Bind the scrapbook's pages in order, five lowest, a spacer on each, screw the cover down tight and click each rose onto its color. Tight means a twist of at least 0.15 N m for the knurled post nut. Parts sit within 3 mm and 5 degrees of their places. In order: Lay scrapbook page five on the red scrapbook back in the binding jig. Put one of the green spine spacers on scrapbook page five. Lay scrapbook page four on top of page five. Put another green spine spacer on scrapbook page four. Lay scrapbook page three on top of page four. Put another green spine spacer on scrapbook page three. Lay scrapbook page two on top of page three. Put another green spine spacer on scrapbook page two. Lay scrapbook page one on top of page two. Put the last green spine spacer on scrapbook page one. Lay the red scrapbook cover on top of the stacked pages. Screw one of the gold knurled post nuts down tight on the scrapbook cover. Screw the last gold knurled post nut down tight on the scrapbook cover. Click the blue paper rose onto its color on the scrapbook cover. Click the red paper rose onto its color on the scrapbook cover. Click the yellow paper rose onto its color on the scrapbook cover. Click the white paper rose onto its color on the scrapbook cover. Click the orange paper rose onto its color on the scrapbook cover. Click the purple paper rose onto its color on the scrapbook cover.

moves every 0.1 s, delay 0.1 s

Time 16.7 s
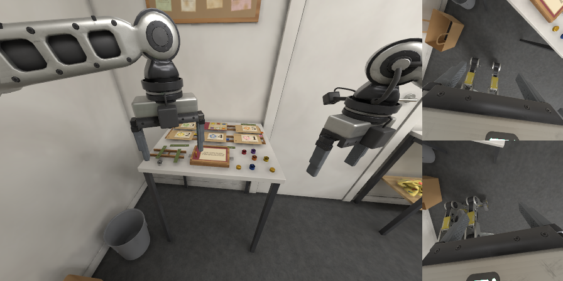C532 R573558307500600500596500529110e625514258 L481550310500600500596500530110e421507271 E484532

hold
B504500496
B514500486
B528499473
B541498460
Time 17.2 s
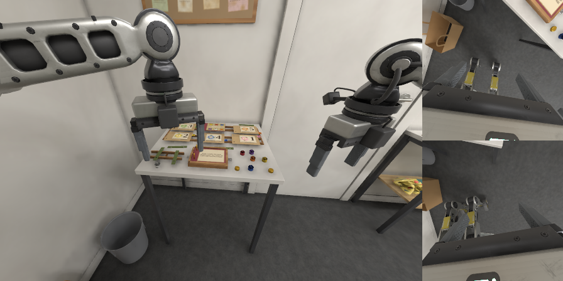C532 R573558307500600500596500530110e625514258 L481550310500600500596500529110e421508272 E484532

R501501501 L501501502 B552498450
B559498443
B562497440
B561496440
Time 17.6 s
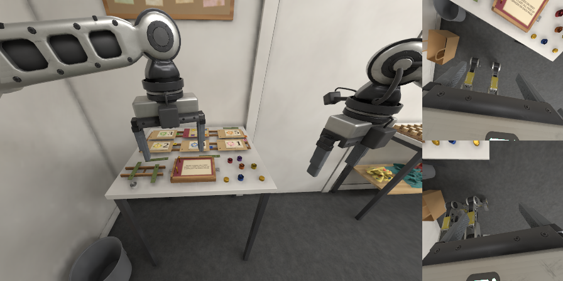C532 R573558307500600500596500530110e625514257 L481550310500600500596500529110e421507266 E484532

B557497444
B550498451
B540498461
B527499473
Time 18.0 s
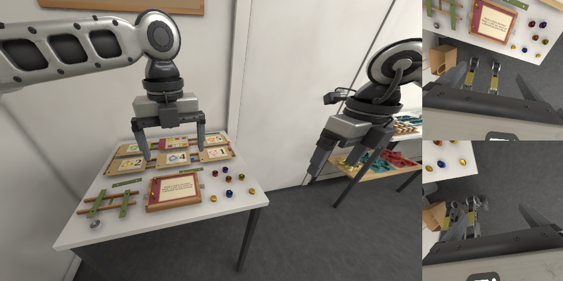C532 R573558307500600500596500530110e625514257 L481550310500600500596500529110e421507268 E484532

B513499487
R499499499 L499499498 B507500499
B514500509
B528501517
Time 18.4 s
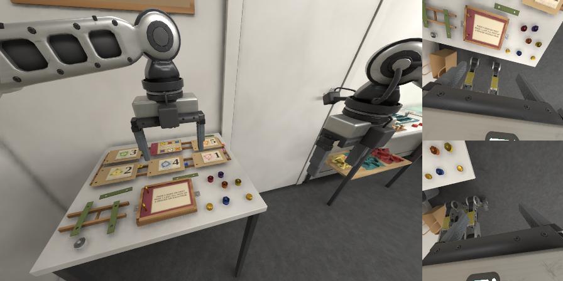C532 R573558307500600500596500530110e625514258 L481550310500600500596500529110e421508272 E483532

B543501525
B553501530
R499500501 B560502533
B562502535
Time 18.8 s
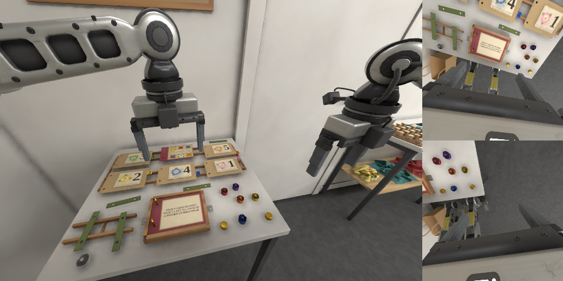C532 R573558307500600500596500530110e626514254 L481550310500600500596500529110e423507269 E484532

L499500500 B562502535
B558502533
B550502529
B539501523
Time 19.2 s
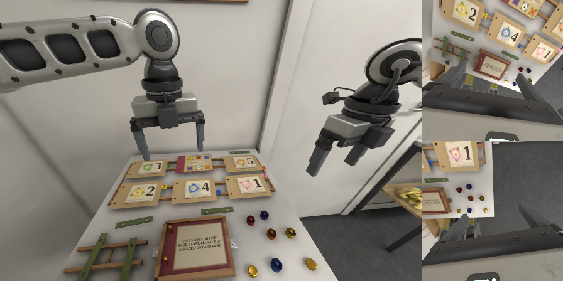C532 R573558307500600500596500530110e626514254 L481550310500600500596500530110e423507269 E484532

B527500515
B513500507
hold
R501499498
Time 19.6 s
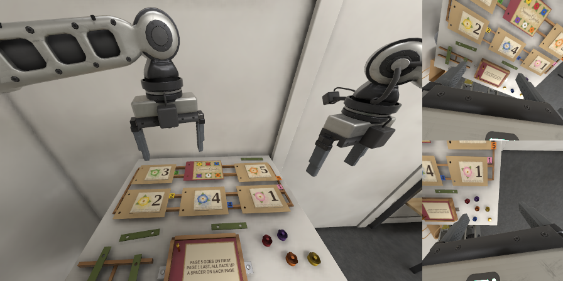C532 R573559307500600500596500529110e625514258 L481550310500600500596500529110e421507271 E484532

hold
hold
hold
L500500500
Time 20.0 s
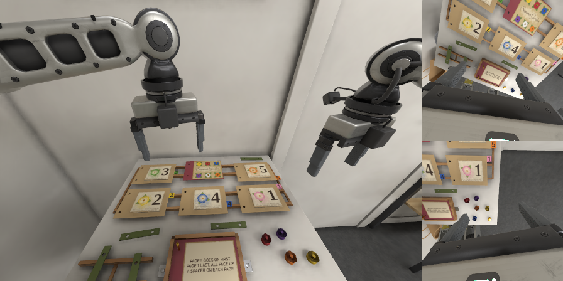C532 R573558307500600500596500530110e625514258 L481550310500600500596500529110e421507271 E484532

hold
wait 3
E500512
E499537
E498566
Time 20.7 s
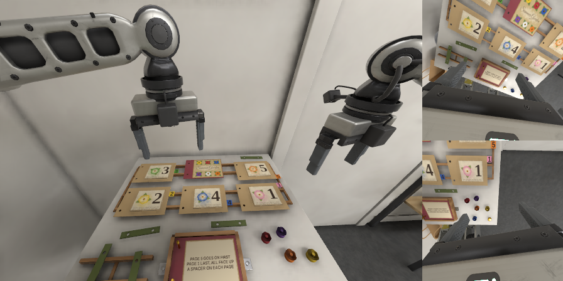C533 R573558308500600500596500530110e625513258 L481550310500600500596500530110e421507271 E484533

E498583
E498578
E499553
hold
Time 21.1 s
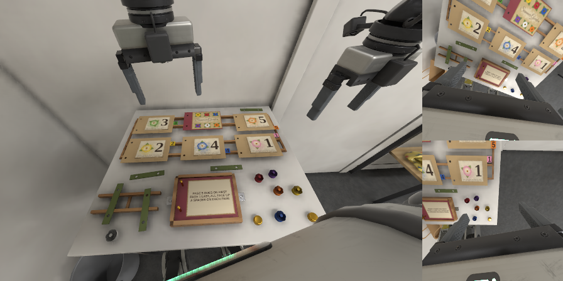C551 R572549312500600500595500531110e624505263 L480541314500600500595500531110e421499274 E483552

hold
hold
hold
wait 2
R497505507500501500500 L495507498500508500460
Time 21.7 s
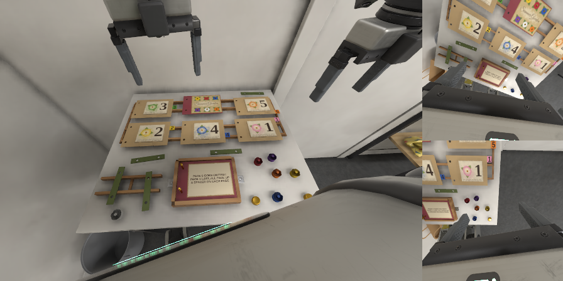C555 R572548313500600500595500531110e624504264 L480540315500600500595500531110e420497275 E483555

R494511514500502500500 L489516495500517500460
R491517523500503500500e490485517 L483526493500526500460
R488521529500504500500e484476521 L479532490500533500460
R486525535500504500500e478474529 L475537488500539500460
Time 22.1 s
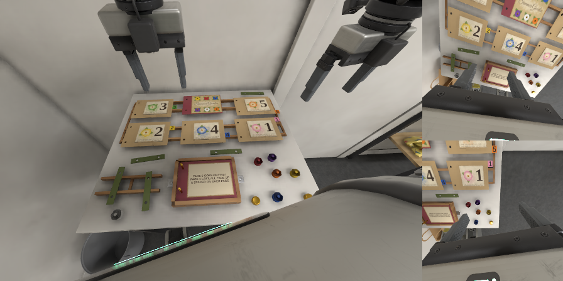C555 R570552319500600500596500528110e622501269 L475546313500600500600500509069e415502274 E483555

R484529539500505500500 L473540487500543500486
R483530541501505500500 L472542487500545500500
R482531541501505500500 L472543487500545500500e474524484
R482530542501505501500 L472542487500544500500
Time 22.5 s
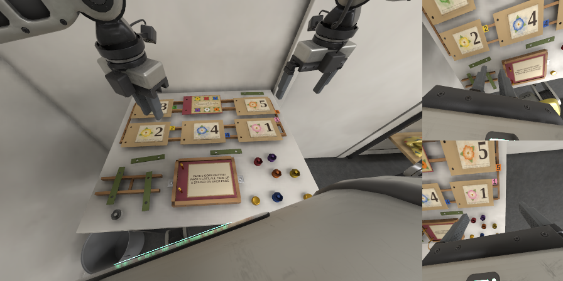C555 R563564334501600499598500522110e610491283 L464563307500600500586500450027e403513269 E483555

R483530542501506501500 L473540487500543501500
R483530541501506500500 L476535488500538501500
R484529539501505500500 L481529491499532500500
R487524533501504500500 L487520494500523500500
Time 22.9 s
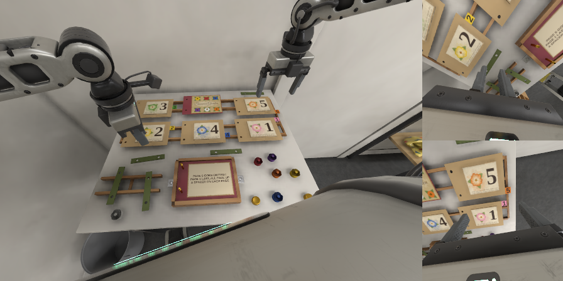C555 R556577352500600499599500514110e595492300 L453580302500600500541500409027e393523261 E483555

R490518527501503501500 L491513496500514500500
R493512519501503501500 L496506498500506500500
R495508512 L499501500500502500500
L500499500
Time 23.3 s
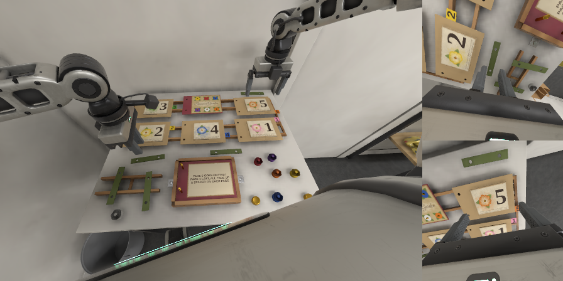C555 R551586363500600499600500508110e585498309 L449587300500600500519500402027e390526258 E483555

hold
hold
hold
R500500501
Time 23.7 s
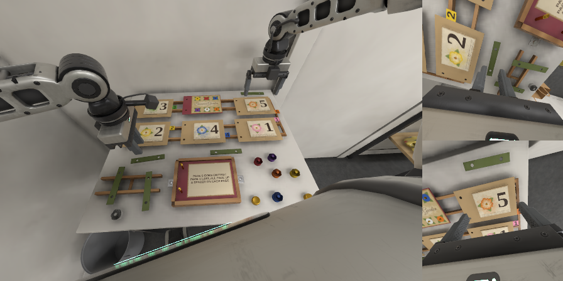C555 R550587364500600500600500508110e584499310 L449586300500600500518500402027e390526258 E483555

R501500501
R502498501
R505496501501501499500
R507494502502501499500
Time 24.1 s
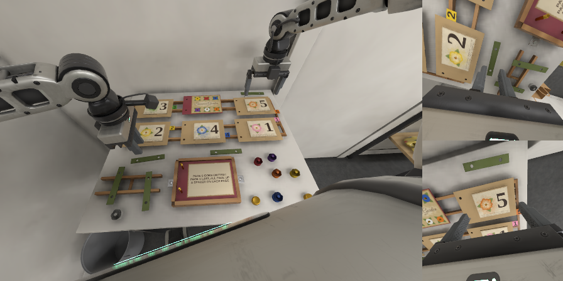C555 R551586365500600500600500508110e584499310 L449586300500600500518500402027e390526258 E483555

R510492503503502499500
R512490504504502499500e505491493
R514488504504502499500e505489492
R517487504504503499500e508489490 L500500500
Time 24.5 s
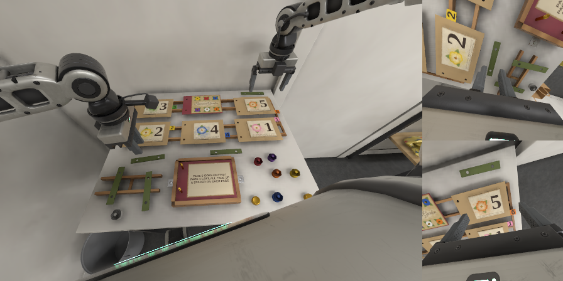C555 R555582366501600505600498505110e586496308 L449586300500600500518500402027e390526258 E483555

R520485504505504500500e511489488
R522484503506504500500e512489486
R523483502506504499500e512489485
R524482501506504499500e513489484
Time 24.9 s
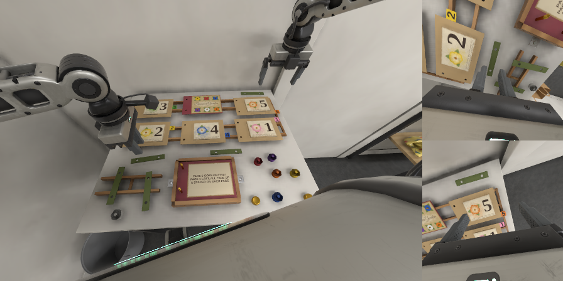C555 R564576368502599513600498500110e591491303 L449586300500600500518500402027e390526258 E483555

R525482500507504500500e514489482
R526482499507505501500e515490480
R527483498507506501500e515491479
R526484496507506502500e517493477
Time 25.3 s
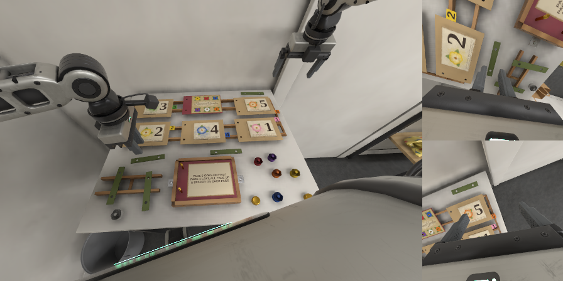C555 R575568368503597523600499492110e597487295 L449586300500600500518500402027e390526258 E483555

R525485494507505502500e518495476
R524487493507505503500e518497475
R521489491506505504500e517499475
R519492490506505505500e518502474
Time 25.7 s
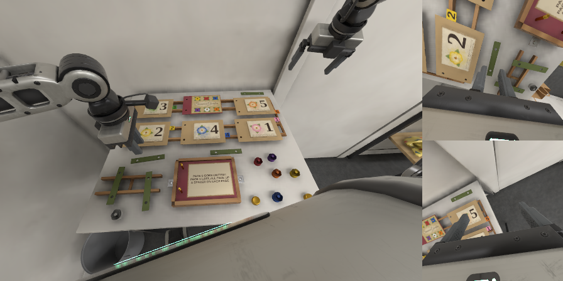C555 R585562365501595533599505485110e605485284 L449587300500600500518500402027e390526258 E483555

R516494489507505506500e518504474
R511497489507504507500e518507474
R507499489506504508500e517511476
R503502489505503509500e517514478
